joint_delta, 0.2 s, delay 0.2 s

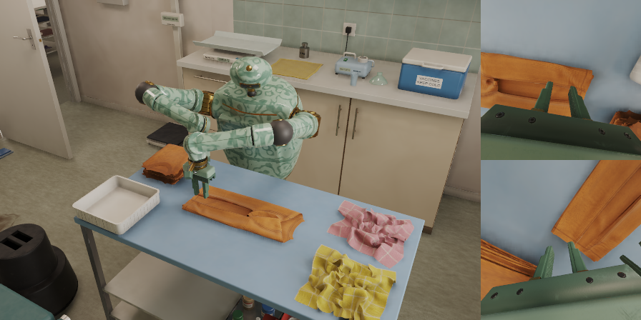R joints 135 26 -106 117 -99 89 -80, 457 -71 83, 7 2 -100, 64 77 6, 28. L joints 128 6 -107 73 -97 100 28, 578 8 88, -1 2 -100, -6 -100 -2, 31. Torso joints 164. Base. Camera 1611 738 1001, -75 -41 -52, -47 88 -2

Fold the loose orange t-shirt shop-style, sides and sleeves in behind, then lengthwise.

R496507495529485473386500 L483443496427499505510500 B500500500
